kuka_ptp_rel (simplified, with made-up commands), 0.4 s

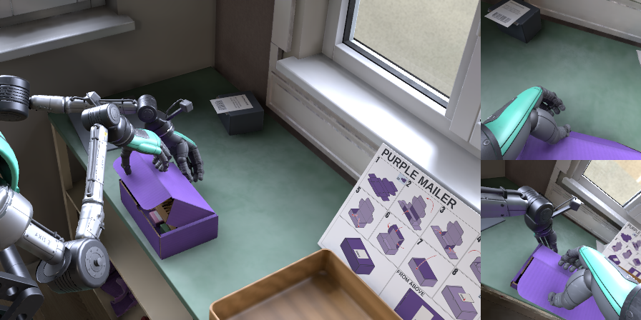R joints 32 10 -49 108 2 -92 55, 460 35 173, -1 10 -99, 100 -4 -2, 57, tips 15 10 124, 21 83 125, 4 82 125, -12 83 121, -28 85 109. L joints 46 17 -45 59 47 -54 69, 612 53 60, -9 -71 -70, -79 -39 48, 30, tips 15 -25 124, 21 -69 126, 4 -70 125, -12 -70 122, -28 -72 109. Torso joints 291. Base. Camera -32 -1057 1141, 45 64 -62, 83 -55 5

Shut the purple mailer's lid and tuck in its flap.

R: PTP_REL {A1 -2.54, A2 2.80, A3 -4.27, A4 -2.57, A5 -9.44, A6 10.74, A7 4.99}
R: GRIP(44.9)
R: SET_thumb({thumb_x 0.4, thumb_y 1.4, thumb_z 0.0})
L: PTP_REL {A1 0.09, A2 -0.12, A3 0.01, A4 -0.34, A5 0.10, A6 0.08, A7 -0.19}
L: GRIP(30.6)
L: SET_thumb({thumb_x -0.2, thumb_y 0.5, thumb_z 1.0})
